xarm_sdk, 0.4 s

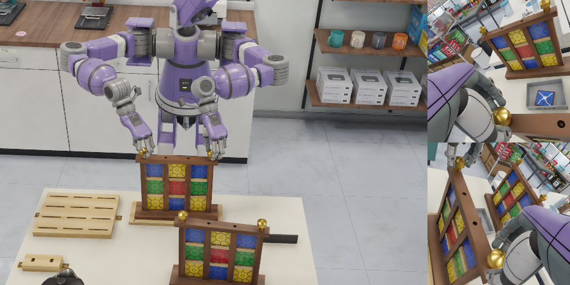R 559 -119 295, 0 0 -100, 71 70 0, 31, tips 15 24 124, 24 70 125, 7 69 125, -10 40 65. L 558 114 295, 1 -1 -100, -86 -51 0, 31, tips 14 -24 124, 24 -70 125, 6 -70 125, -10 -40 65. Base. Camera 2001 85 1367, -81 2 -58, -1 100 5
right.set_servo_cartesian([559.0, -118.7, 294.6, -179.8, 0.0, 134.5])
right.set_gripper_position(274)
right.move_thumb(14.5, 23.7, 124.0)
right.move_index(23.8, 69.8, 125.0)
right.move_middle(6.6, 69.3, 125.0)
right.move_ring(-10.2, 40.0, 65.1)
left.set_servo_cartesian([557.5, 113.8, 295.3, -179.8, -0.7, -59.4])
left.set_gripper_position(275)
left.move_thumb(14.4, -23.9, 124.1)
left.move_index(23.8, -69.9, 125.3)
left.move_middle(6.4, -70.0, 125.0)
left.move_ring(-9.8, -40.4, 65.5)
base.move(0.0, 0.0, 0.0)

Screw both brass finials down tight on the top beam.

right.set_servo_cartesian([559.7, -118.3, 295.5, -180.2, -0.1, 170.0])
right.set_gripper_position(272)
right.move_thumb(14.8, 23.9, 123.2)
right.move_index(23.8, 69.9, 125.0)
right.move_middle(6.6, 69.4, 125.0)
right.move_ring(-10.3, 40.0, 66.3)
left.set_servo_cartesian([557.2, 114.0, 295.2, -180.0, 0.1, -24.2])
left.set_gripper_position(276)
left.move_thumb(14.7, -24.4, 124.1)
left.move_index(23.7, -70.0, 125.3)
left.move_middle(6.3, -69.4, 125.0)
left.move_ring(-9.9, -40.4, 65.9)
base.move(0.2, 0.0, 0.0)
